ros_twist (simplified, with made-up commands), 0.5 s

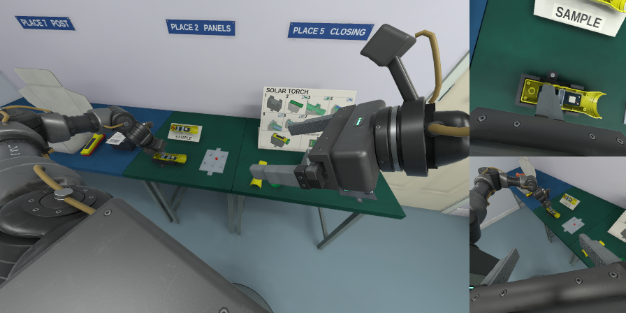R 322 82 1249, 12 81 -57, 99 -12 4, 110. L 438 664 849, 38 15 -91, 37 -93 0, 0. Camera 119 43 1424, 60 37 -71, 52 -85 0

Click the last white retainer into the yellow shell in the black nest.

right_twist: {linear: {x: 0.000, y: 0.000, z: 0.000}, angular: {x: 0.00, y: 0.00, z: 0.00}}
right_gripper: {position: 0.110}
left_twist: {linear: {x: -0.001, y: -0.001, z: -0.029}, angular: {x: 0.00, y: 0.00, z: 0.00}}
left_gripper: {position: 0.000}
